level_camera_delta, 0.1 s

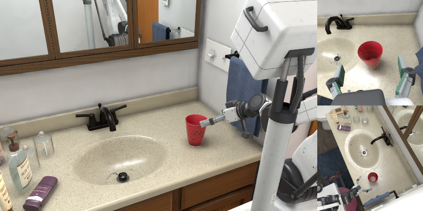R 224 612 1070, -57 55 61, 73 0 68, 126. Camera 774, 0 46 89, 100 0 0

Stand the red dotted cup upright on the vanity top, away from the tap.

done
